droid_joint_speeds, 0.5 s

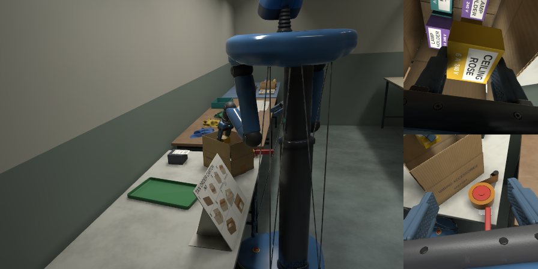R joints 22 -3 122 70 -111 111, 410 -138 328, 18 87 -45, 98 -19 2, 94. L joints 4 -24 140 -7 -97 18, 335 258 222, 31 14 -94, -39 92 0, 57. Torso joints 769. Base. Camera -1455 800 850, 93 -21 -30, -24 -97 -7

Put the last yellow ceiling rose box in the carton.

[0.00, 0.00, 0.00, 0.00, 0.00, 0.00, 0.00, 0.04, -0.06, -0.67, 0.01, 0.73, 0.04, 0.43, 0.000, 0.001, 0.000, 0.000]
